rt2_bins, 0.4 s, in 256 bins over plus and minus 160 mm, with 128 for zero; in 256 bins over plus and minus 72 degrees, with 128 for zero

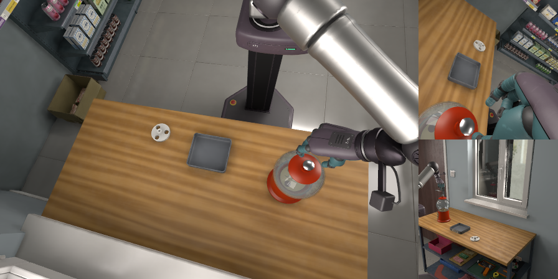R 552 172 378, 0 0 -100, -25 -97 0, 27, tips 15 18 124, 15 76 125, 6 44 74, -10 40 66, -22 39 60. Base. Camera 736 28 939, -31 -20 -93, -23 96 -14

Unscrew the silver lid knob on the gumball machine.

0 128 128 119 128 128 128 205 128 134 127 128 122 128 128 128 127 128 128 127 128 128 128 128 128 128
